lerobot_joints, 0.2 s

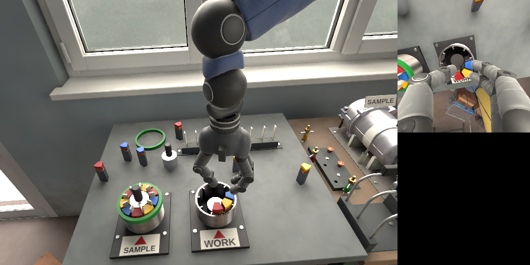R joints 88 33 -113 120 -71 -12 -52, 573 -125 129, -2 -2 -100, -67 -74 2, 30, tips 0 -27 177, 15 25 179, -15 25 179. Torso joints 843. Base. Camera 281 110 593, 67 -39 -63, -53 -85 -4
{"j1.pos": 88.3, "j2.pos": 33.2, "j3.pos": -113.1, "j4.pos": 120.4, "j5.pos": -70.9, "j6.pos": -12.4, "j7.pos": -52.2, "grip.pos": 20, "thumb_x.pos": 0.0, "thumb_y.pos": -27.4, "thumb_z.pos": 176.8, "index_x.pos": 15.2, "index_y.pos": 25.2, "index_z.pos": 178.7, "middle_x.pos": -15.2, "middle_y.pos": 25.4, "middle_z.pos": 178.5, "t1.pos": 843.2, "forward.pos": 0.0, "left.pos": 0.0, "turn_left.pos": 0.0}

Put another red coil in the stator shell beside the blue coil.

{"j1.pos": 88.6, "j2.pos": 29.3, "j3.pos": -111.8, "j4.pos": 114.9, "j5.pos": -71.3, "j6.pos": -9.9, "j7.pos": -42.2, "grip.pos": 20, "thumb_x.pos": 0.0, "thumb_y.pos": -28.3, "thumb_z.pos": 176.8, "index_x.pos": 15.2, "index_y.pos": 26.6, "index_z.pos": 178.7, "middle_x.pos": -15.2, "middle_y.pos": 26.5, "middle_z.pos": 178.5, "t1.pos": 843.1, "forward.pos": 0.0, "left.pos": 0.0, "turn_left.pos": 0.0}
